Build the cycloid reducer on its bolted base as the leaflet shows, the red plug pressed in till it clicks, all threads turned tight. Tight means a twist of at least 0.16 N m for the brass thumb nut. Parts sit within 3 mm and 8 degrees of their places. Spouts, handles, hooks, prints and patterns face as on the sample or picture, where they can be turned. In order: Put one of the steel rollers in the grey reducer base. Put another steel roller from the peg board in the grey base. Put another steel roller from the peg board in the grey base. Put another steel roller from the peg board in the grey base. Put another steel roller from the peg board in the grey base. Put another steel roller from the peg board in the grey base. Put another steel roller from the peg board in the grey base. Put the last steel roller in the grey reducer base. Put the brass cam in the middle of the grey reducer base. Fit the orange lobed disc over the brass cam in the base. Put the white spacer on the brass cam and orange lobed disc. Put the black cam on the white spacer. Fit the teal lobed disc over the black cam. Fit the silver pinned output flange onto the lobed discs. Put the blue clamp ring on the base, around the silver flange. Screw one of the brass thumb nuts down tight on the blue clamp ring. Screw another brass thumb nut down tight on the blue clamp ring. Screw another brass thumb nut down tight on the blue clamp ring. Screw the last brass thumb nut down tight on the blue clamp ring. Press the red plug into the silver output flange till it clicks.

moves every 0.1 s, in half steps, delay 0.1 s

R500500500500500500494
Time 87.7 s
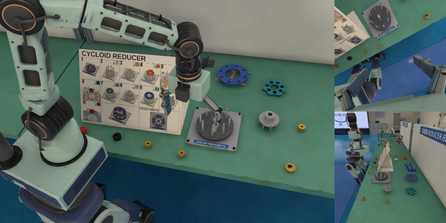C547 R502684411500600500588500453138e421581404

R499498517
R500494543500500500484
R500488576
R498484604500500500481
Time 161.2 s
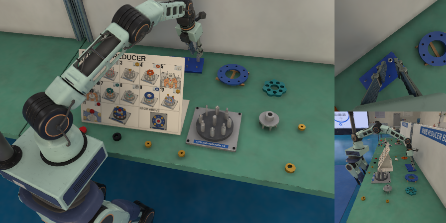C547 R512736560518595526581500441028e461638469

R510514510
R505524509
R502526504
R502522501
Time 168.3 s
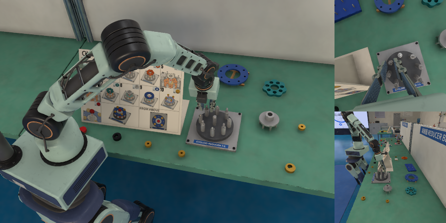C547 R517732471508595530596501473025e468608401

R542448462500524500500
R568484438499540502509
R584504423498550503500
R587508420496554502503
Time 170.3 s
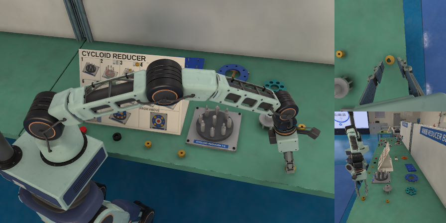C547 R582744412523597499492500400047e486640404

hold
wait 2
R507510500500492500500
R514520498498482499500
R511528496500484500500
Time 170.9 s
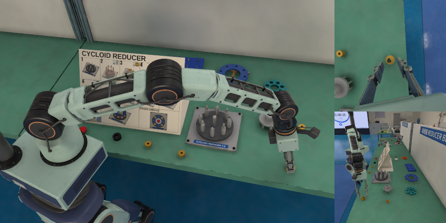C547 R583744412523597499495500400047e487640404

R506526499500494500495
R502518501
R500508503500500500460
R500500500501500498460
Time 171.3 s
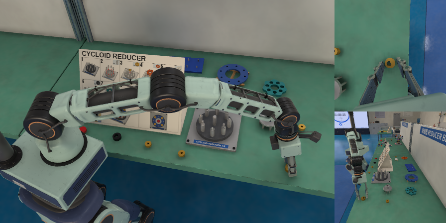C547 R585749412523597500501500400041e488646403

R500500500
hold
hold
hold
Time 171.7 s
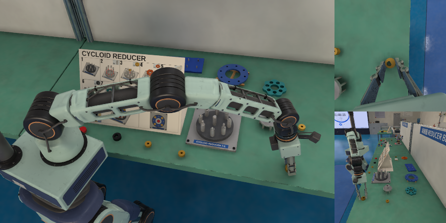C547 R585750412524597501501500400033e488645403

R500496500
R500476500
R498454503500498500500
R482438514500490500500
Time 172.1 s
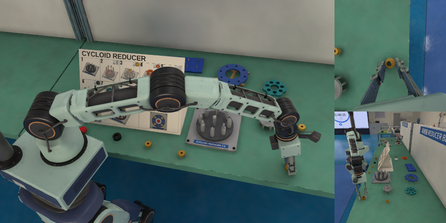C547 R585748412524597501501500400033e488644403

R464434528499482502500
R441444548499470502500
R424462563499460502500e460420487
R414468570502454501500e457426484
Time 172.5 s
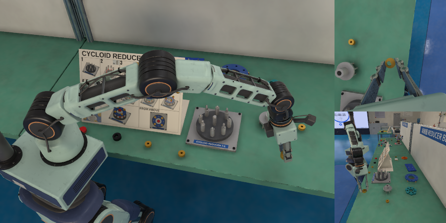C547 R577735418524597503515500401033e482629403

R412468571502454501500e457434490
R412468571500454503500
R411468573500454503500
R412474571500454503500
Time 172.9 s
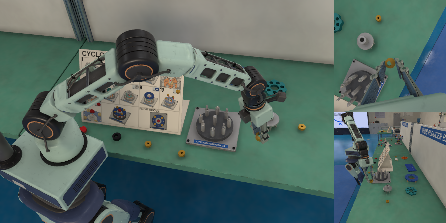C547 R558728433522597511548499412033e472613400

R412480571500454503500
R410488575500452503500
R412494571502454501500
R424504563502460501500e487488497
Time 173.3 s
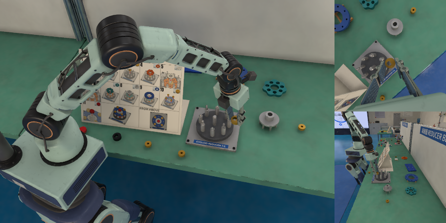C547 R538723449516597517575500434033e464605401

R441512548500468500500e497498498
R465522529500482503500e507506500
R486526512502492501500
R499518502
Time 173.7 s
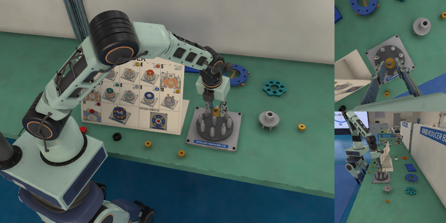C547 R525725459512597521588500453033e463603401

R500506500500500500500
hold
R500500500
hold
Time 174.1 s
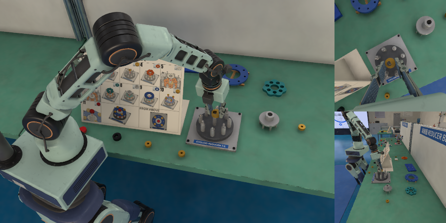C547 R525728459511597521589500454033e464604402

hold
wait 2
R500504500500502500500
R500508500
R500512500500502500500
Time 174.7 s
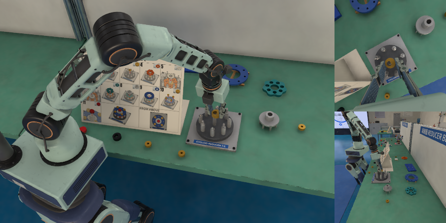C547 R525728459511597521588500453033e464604402

R500512500
R500512500
R500510500
hold
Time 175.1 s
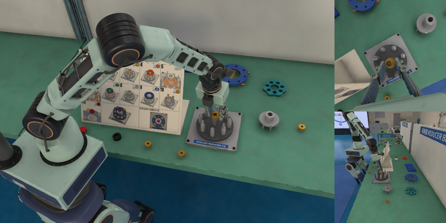C547 R525731459511597521588500452033e465605402

hold
R500502500
R500514500
R500530500
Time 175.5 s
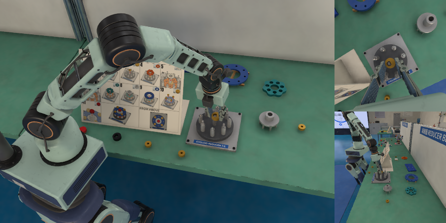C547 R525732459511597521588500452033e466606403

R500540500
R500542500
R500532500
R500520500
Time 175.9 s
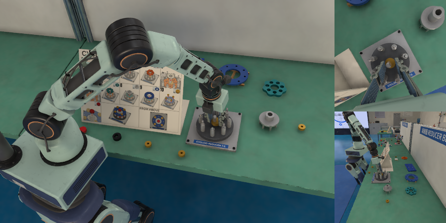C547 R525740459511597521588500452033e469609404

R500508500
hold
hold
R500502500500500500510
R500502500500500500507
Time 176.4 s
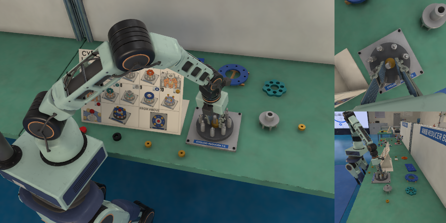C547 R525742459511597521588500452033e470611405

hold
hold
R500486500
R500462500
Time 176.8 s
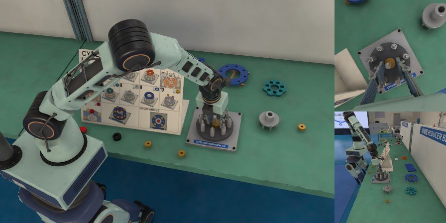C547 R525742459511597521588500452040e470611405

R500432500
R500410503
R507412523499500502506
R516440555496500505500
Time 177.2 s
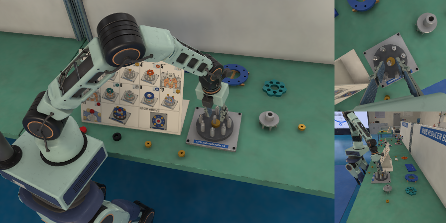C547 R525729460512597521588500452040e464604403

R520466589494500505513e519518550
R516476608494500505500e527530566
R502478615494498505511
R485478617494496505500
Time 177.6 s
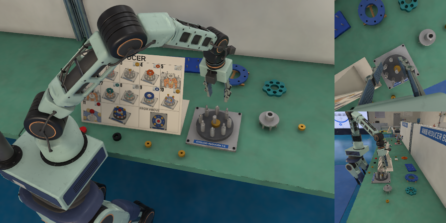C547 R528719476508598517588501452055e466606412

R468480614494496505510
R451482606495496504500
R436486602496494502511
R425496591494494501500
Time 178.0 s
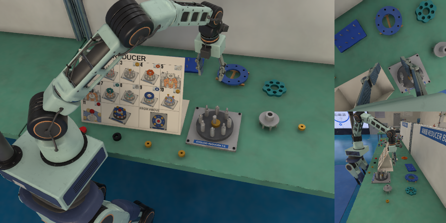C547 R522715501504599512589502455071e467611429

R415506584496494502510
R410516577496496502500e481504548
R408520571497496500509
R405524568497494500500
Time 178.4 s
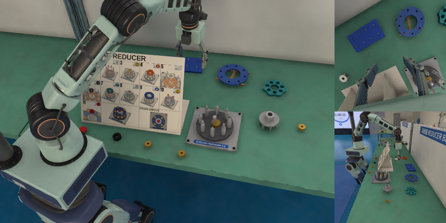C547 R504715519502600508591502458087e463612442

R404524565497494500509
R402526566499496502500
R399528566499496502508
R400528564499496502500
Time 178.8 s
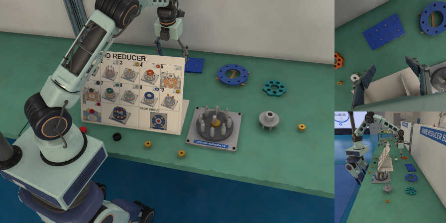C547 R483721533502600506592501462101e456613454

R400530564497496500505e470524555
R404528563497496500500
R402528561499494502500
R401528563499494502500
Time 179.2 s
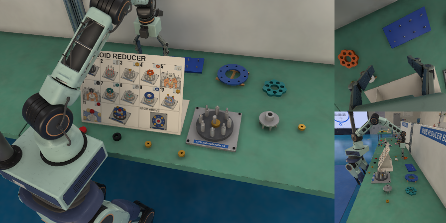C547 R461727547501600504593500464112e449618466

R401530563497496500500
R400530564497496500500
R403528564500496500500
R405528561499496502500
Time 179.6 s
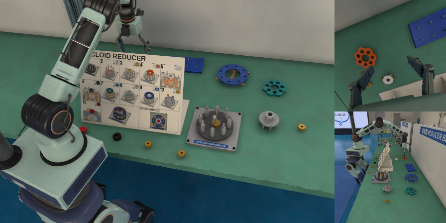C547 R439733561500600501595500468112e439626479

R416530554497496500500e453560545
R433534542
R456536527500498500500
R480534513
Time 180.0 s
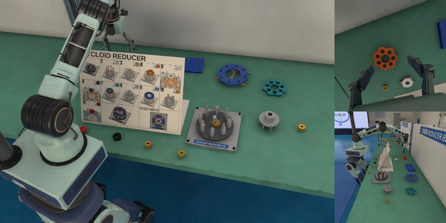C547 R421740572500600499595499470112e428639490

R496526505
R500512503
hold
hold
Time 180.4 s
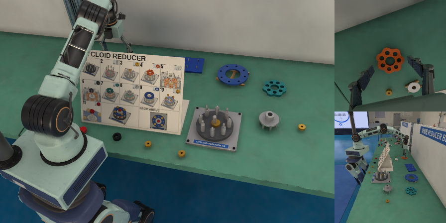C547 R419745573500600499596500471112e426643492

hold
hold
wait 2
R501514498
R502526497
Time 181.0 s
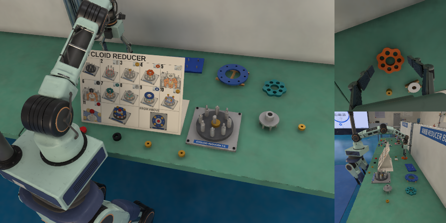C547 R419746574500600500596500471112e426643492

R501530498
R500524500502500501493
R500514500
R500508500500500500460
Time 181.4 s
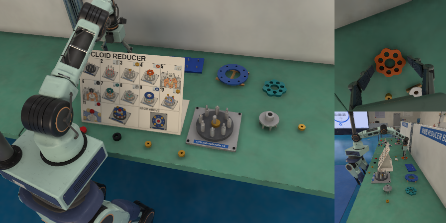C547 R419751573500600500596500471110e426646493

R500504500500500500460
R498502499500500500490
R498502499500500500490
R498498499500500500490
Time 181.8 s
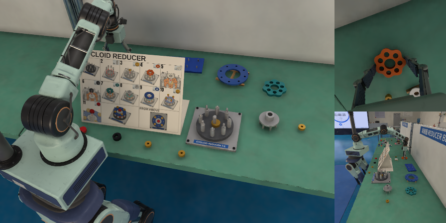C547 R419752573500600500596500471097e426646493

R500476500
R504450498500502500500
R521436486500506500500
R544436469500510500500
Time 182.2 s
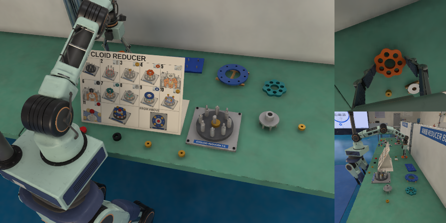C547 R419745573500600500595500470097e427643492

R573450450497516500500
R592464439496522502500
R600474433497524500500e560454448
R601474431499522502500e557458445
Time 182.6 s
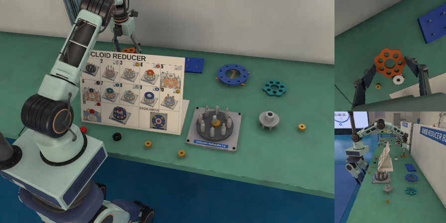C547 R436735562500600499590500457097e435630483

R601472431499522502500e549462447
R600472433497524500500e542466449
R598474432497524500500
R598474432497522500500
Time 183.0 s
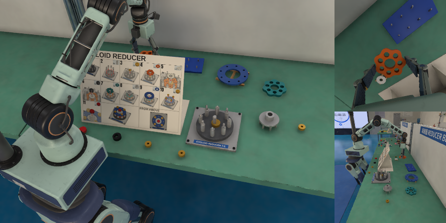C547 R458730547499600499581500442097e446621471

R599474430497522500500
R601472431497524500500
R602472430497524500500
R599474430499524502500
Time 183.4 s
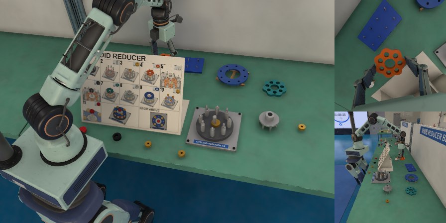C547 R480724532498600498570500429097e453616460

R599476427499524502500e535498454
R599474427499524502500e536502457
R597476423497524500500e532502459
R591480421497524500500
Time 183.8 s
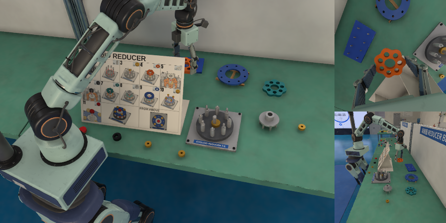C547 R501719517496600498556501417097e460615450

R584488411500524500500
R571494401500526500500
R554504390500526497500
R539514386501526496500
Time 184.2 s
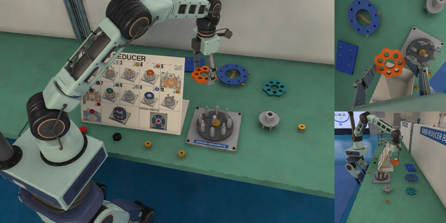C547 R518717497495600498540500408097e466614440

R526522381499526494500
R519526381501526496500
R510528392501522496500
R507528405500520497500
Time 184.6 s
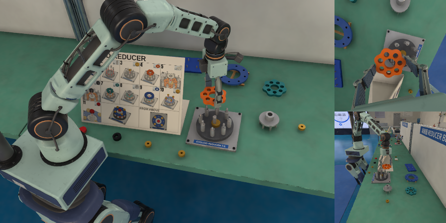C547 R524722472498600500521501402097e465607428

R505528438500514497500
R502528471498506499500
R500518490
Re505504494
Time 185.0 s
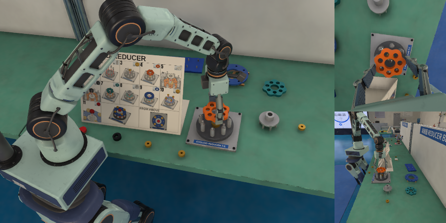C547 R525728460500600500513500401097e464606422

hold
hold
hold
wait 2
R500514500498500503500
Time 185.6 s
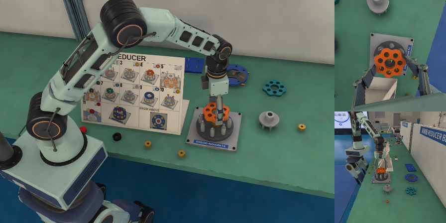C547 R525728460500600500513500401097e465606422

R499528502497500508500
R499532502497500508500
R500524500498500503500
R502512501
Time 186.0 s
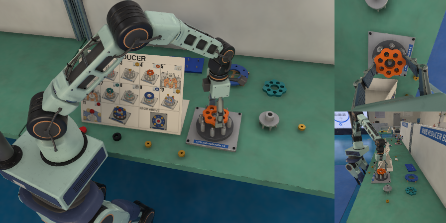C547 R525733460496600498513498401097e468610423

R505502504
R504500501502500494500
R500502500505500491500
R498500499505500494500
